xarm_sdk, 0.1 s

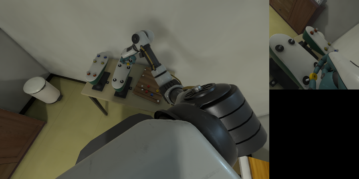R 499 -280 215, 0 0 -100, 57 82 0, 7, tips 18 31 107, 18 61 108, 7 45 63, -10 43 56, -22 42 51. Base. Head -33 61. Camera 47 -41 785, 40 -26 -88, -54 -84 0
arm.set_servo_cartesian([499.2, -279.9, 214.9, 179.9, -0.1, 144.9])
arm.set_gripper_position(61)
arm.move_thumb(17.9, 31.0, 106.8)
arm.move_index(17.9, 61.2, 108.1)
arm.move_middle(6.8, 44.5, 62.7)
arm.move_ring(-10.1, 43.2, 55.9)
arm.move_little(-22.2, 41.9, 51.3)
base.move(0.0, 0.0, 0.0)
head.move(-33.0, 61.1)

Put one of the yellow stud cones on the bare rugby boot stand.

arm.set_servo_cartesian([499.7, -279.4, 212.1, 179.9, -0.1, 144.9])
arm.set_gripper_position(0)
arm.move_thumb(17.6, 36.0, 104.5)
arm.move_index(18.9, 54.3, 104.9)
arm.move_middle(6.8, 44.6, 62.6)
arm.move_ring(-10.1, 43.3, 55.6)
arm.move_little(-21.9, 41.9, 51.4)
base.move(0.1, 0.0, 0.0)
